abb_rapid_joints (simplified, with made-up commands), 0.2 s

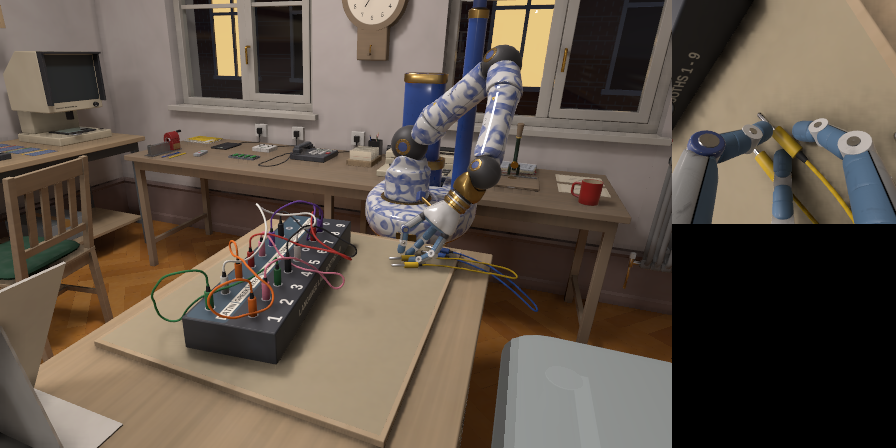R joints 102 -42 128 121 -9 37 -72, 436 84 30, 24 -57 -78, -30 72 -62, 23, tips 0 -21 147, 17 8 146, -17 8 146. Torso joints 507. Base. Camera 1405 236 478, -88 -31 -36, -33 94 1
MoveAbsJ [102.0,-42.5,128.2,121.0,-9.4,37.2,-72.2], v10, fine, tool0;
g_MoveTo 22.9;
Set_thumb [0.0,-20.7,146.6];
Set_index [16.9,8.0,146.0];
Set_middle [-17.0,8.2,145.8];
Set_torso [507.4];
Set_base [0.0,0.0,0.0];

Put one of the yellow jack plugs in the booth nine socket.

MoveAbsJ [102.2,-42.7,128.4,121.0,-9.2,37.0,-72.2], v10, fine, tool0;
g_MoveTo 26.6;
Set_thumb [0.0,-20.4,147.0];
Set_index [18.0,11.2,147.1];
Set_middle [-18.9,11.3,147.0];
